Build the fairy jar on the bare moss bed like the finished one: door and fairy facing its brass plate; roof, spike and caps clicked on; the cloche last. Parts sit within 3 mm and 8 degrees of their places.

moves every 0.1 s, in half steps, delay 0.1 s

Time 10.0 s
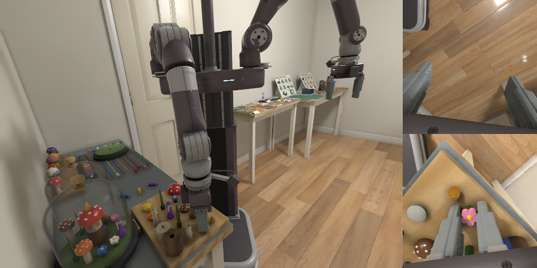C518 R494598351500600500508500400021e482482387 L645538447499600500600501491094e611420450

R499498502500500500497
R499498502500500500497
R499494502500500500497
R499480502500500500497
R499458502500500500497
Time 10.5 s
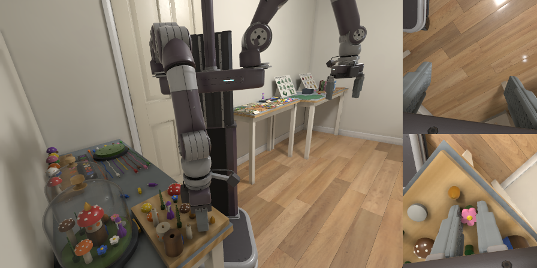C518 R494597351500600500508500400021e482481387 L645538447499600500600501491094e611420450

R498434503
R495418504
R487414511
R478422522502502501497
R460442537502502501497
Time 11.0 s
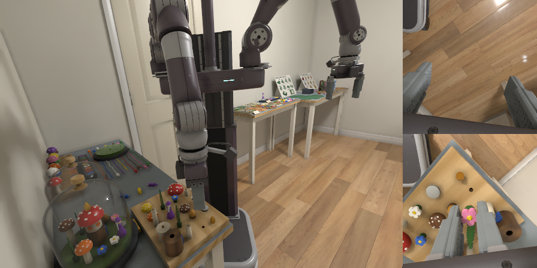C518 R492579353500600499508499400021e482464387 L645538447499600500600501491094e611420450

R444464551502500501497
R430482563500500500497
R419492573501500498497
R416498578503500499497
R417500581502500501497
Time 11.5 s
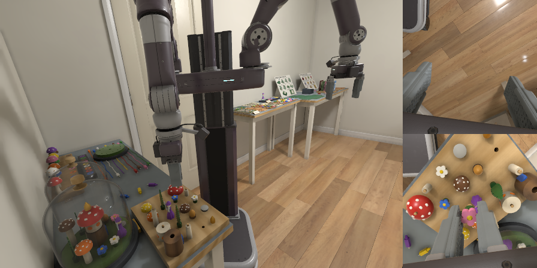C518 R475572367501600500508499400021e472449390 L645538447499600500600501491094e611420450

R419500582502500501497
R420500580500500500497
R423500578500500500497
R426502577500500500497
R427506580501500498497
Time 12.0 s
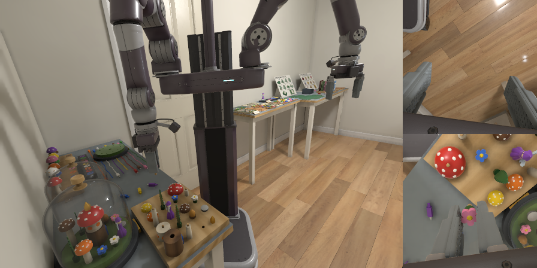C518 R455572388500600500508500400021e456445394 L645538447499600500600501491094e611420450

R425506583502500501497
R424506585502500501497
R424506585
R424504585501500503497
R426504589501502503497
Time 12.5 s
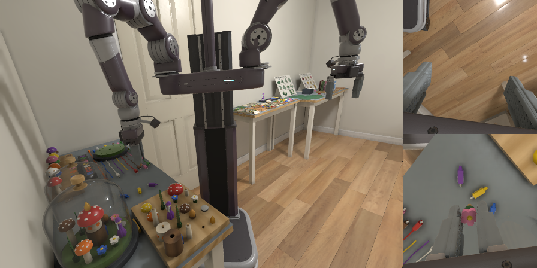C518 R435573409501600500508500400021e432446402 L645538447499600500600501491094e611420450

R428506590502502501497
R428506590502500501497
R430506591502500501497
R430506591502500501497
R432504590502500501497
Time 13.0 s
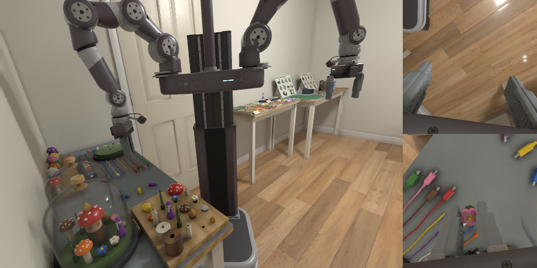C518 R416575432501600500507500400021e407448424 L645538447499600500600501491094e611420450

R434504591502500501497
R433506593
R435506594503500502497
R436504592503500502497
R436504592
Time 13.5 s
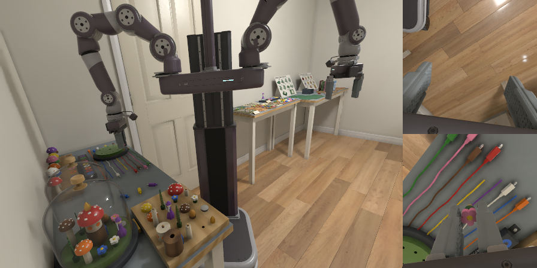C518 R399576456501600500507500400021e394449454 L645538447499600500600501491094e611420450

R437504595
R439506594
R439506594
R441508595
R446510596
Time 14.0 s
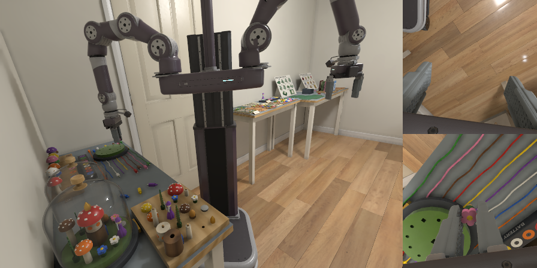C518 R382577481501600500507500400021e392450478 L645538447499600500600501491094e611420450

R447512597503502499497
R446512596
R449510590502500501500
R456508578
R465508567
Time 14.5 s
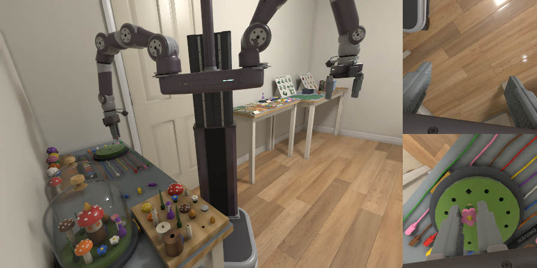C518 R368580505501600500507500400021e392458494 L645538447499600500600501491094e611420450

R472506551
R480504537
R488502521
hold
hold
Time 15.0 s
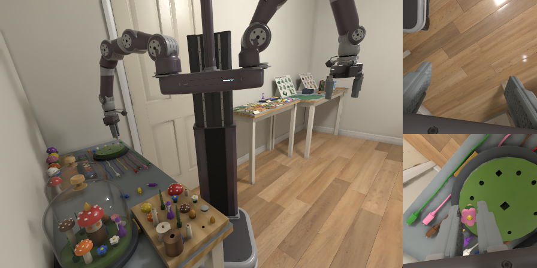C518 R362582516501600500507500400021e393464500 L645538447499600500600501491094e611420450

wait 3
R500498496
hold
hold
R501500498500500500497
R501500498500500500497
R501498498500500500497
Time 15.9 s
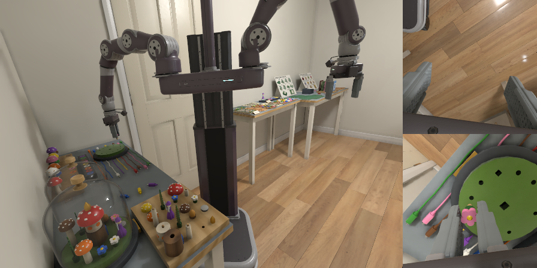C518 R362582515501600500507500400021e393464500 L645538447499600500600501491094e611420450

R501498498500500500497
R501498498500500500497
R499498497500500500497
R499498497500500500497
R501498498500500500497
R501500498500500500497
R499500497500500500497
R499498497500500500497
R501498498500500500497
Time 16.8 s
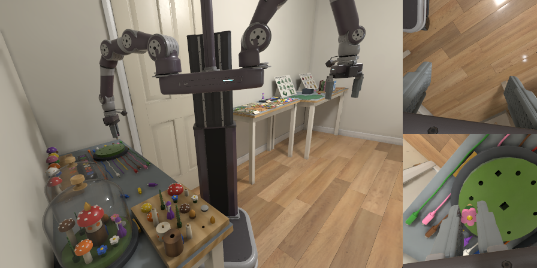C518 R362582515501600500507500400021e393464500 L645538447499600500600501491094e611420450

R501498498500500500497
R501500498502500501497
R495512497500500500497
R491528495500500500497
R493534496500500500497
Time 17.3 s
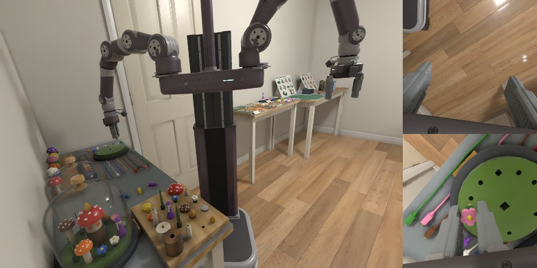C518 R362584515501600500507500400021e393465500 L645538447499600500600501491094e611420450

R497530498500500500497
R499518497500500500497
R501506498500500500497
R501500498500500500497
R501498498502500501497
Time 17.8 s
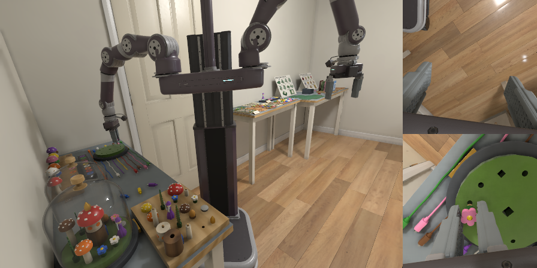C518 R361590515501600500507500400021e393472500 L645538447499600500600501491094e611420450

R501498498502500501497
R501498498500500500497
R501500498500500500497
R499500497500500500497
R499498497500500500497
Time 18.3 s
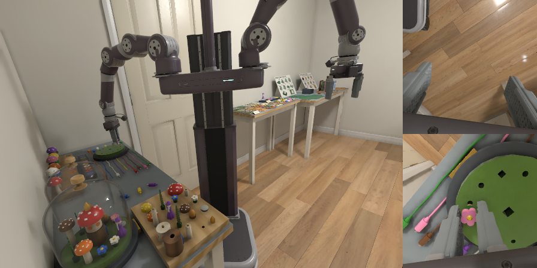C518 R361590515501600500507500400021e393472500 L645538447499600500600501491094e611420450

R501500498500500500497
R501508498500500500497
R501514498500500500497
R499514497500500500497
R501510498500500500497
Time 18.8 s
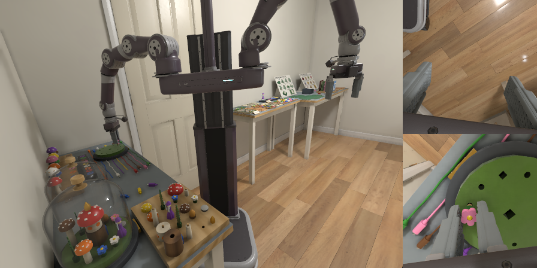C518 R361592515501600500507500400021e393474500 L645538447499600500600501491094e611420450

R501504498502500501497
R501500498502500501497
R499498497500500500497
R499498497500500500497
R501500498500500500497
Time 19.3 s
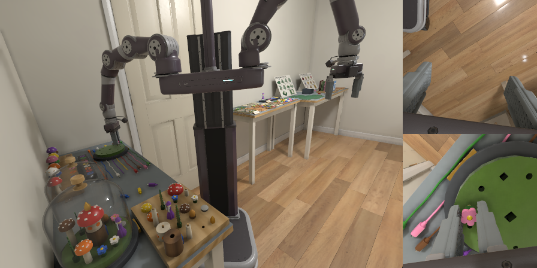C518 R361593515501600500507500400021e393475500 L645538447499600500600501491094e611420450

R501508498500500500497
R500512500500500500510
R501508498500500500508
hold
hold
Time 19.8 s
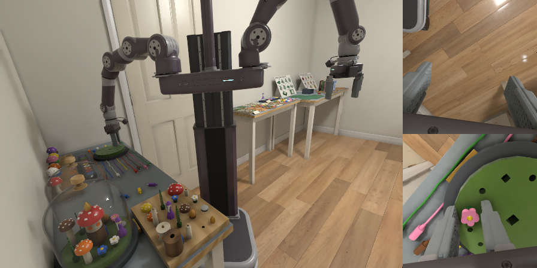C518 R361595515501600500507500400029e393477500 L645538447499600500600501491094e611420450

R499492497
R499474497
R501454494
R506440485
R513440470500502500500
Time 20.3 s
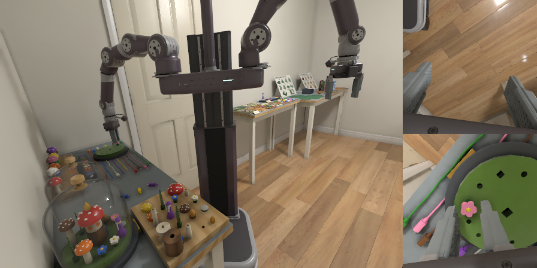C518 R361588514501600500507500400029e393472499 L645538447500600500600501491094e611420450

R523456449500504500500
R534474427500504500500
R541488411501506498500
R549494399499506497500
R552498396498506499500
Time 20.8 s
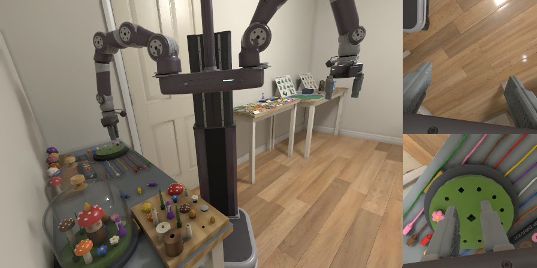C518 R370580497501600501503501400029e392457491 L645538447499600500600501491094e611420450

R555498396500508500500
R556498398500508500500
R559496398498506499503e518492422 Le502500501
R562498400498506499500
R566498400500508500500
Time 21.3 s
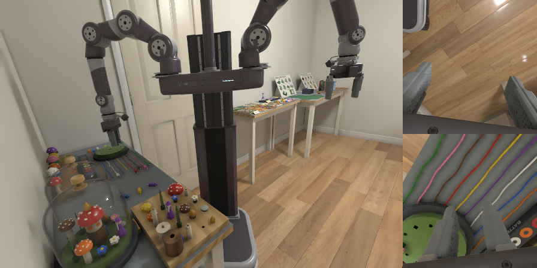C518 R384579470501600500496500400032e392452473 L645538447500600500600500491094e611420450

R569498404500508500500
R566500404500506500500
R568500405498506499500
R569498408498506499500
R572498410498508499500
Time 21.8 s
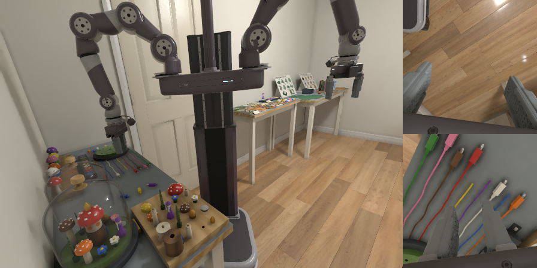C518 R403579445500600501490501401032e397451447 L645538447500600500600501491094e611420450

R574498411498508499500
R576498411498506499500
R575498412496506500500
R579498414497508498500
R581498415498508499500
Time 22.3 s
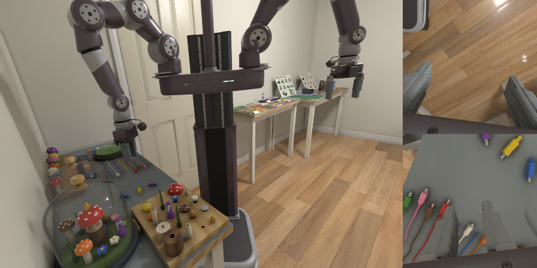C518 R423578422500600501483501401032e414451418 L645538447500600500600501491094e611420450

R581498418498506499500
R582498421497506498500
R584498422497506498500
R585498423499508497500
R586496426499508497500
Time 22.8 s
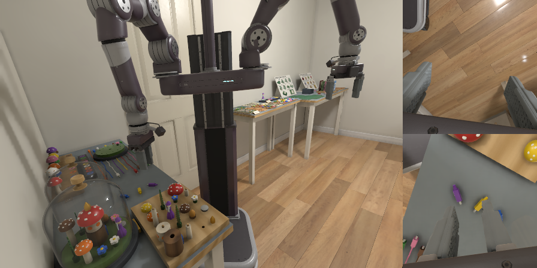C518 R446577402499600501477500403032e442450400 L645538447499600500600501491094e611420450

R588496427498506499500
R590498428498506499500
R590504430498508499500
R589512432498508499500
R590524435500506500500
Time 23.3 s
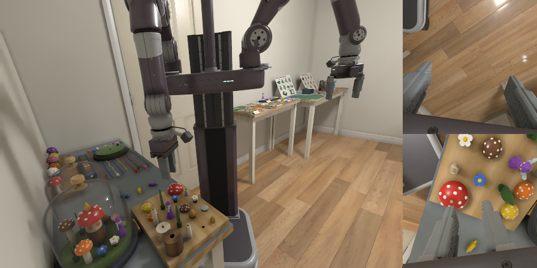C518 R470578384500600500470500405032e466450394 L645538447499600500600501491094e611420450

R585534439500506500500
R577542448
R564540459498504496500
R552534468498504496500
R538526476498502499500
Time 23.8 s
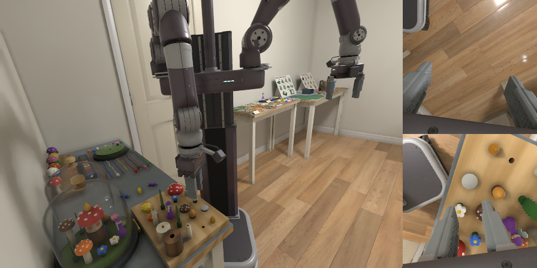C518 R490587370500600501466501406032e482462391 L645538447499600500600501491094e611420450

R525518485498502499500
R511510493e503520518 Le503502502
hold
hold
hold
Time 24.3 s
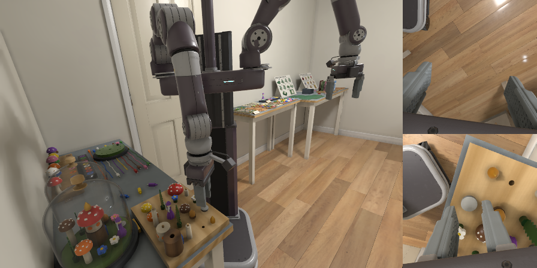C518 R495591368500600500465500406032e485469393 L645538447499600500600501491094e611420450

hold
R499498502
R498498503
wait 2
R498510503
R498524503
